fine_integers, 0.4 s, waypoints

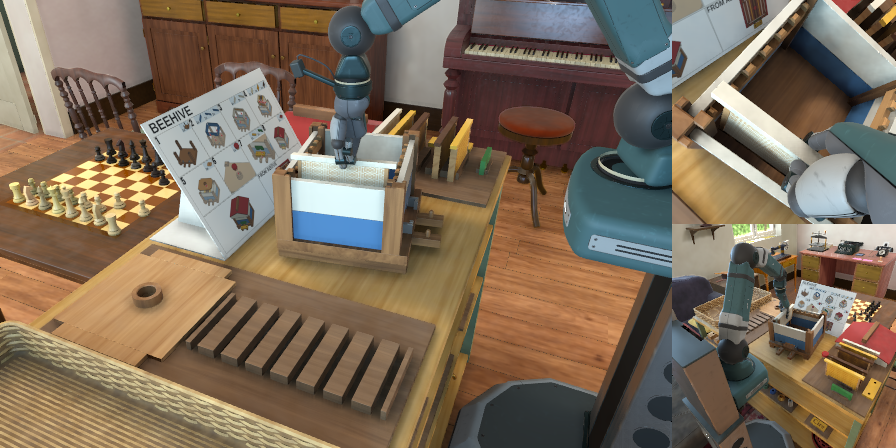R 534 206 203, -7 59 -80, 5 -80 -60, 0, tips 21 77 98, 23 118 118, 5 40 64. Base. Camera 192 964 611, 35 -77 -53, -91 -42 0
53374,20636,20317,-25028,-863,653,0,2067,7698,9812,2289,11812,11844,528,4034,6350,0,0,0

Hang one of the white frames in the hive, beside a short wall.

53315,20833,17553,-25026,-850,628,0,2114,8074,9422,2255,11419,12042,531,4038,6348,14,0,1
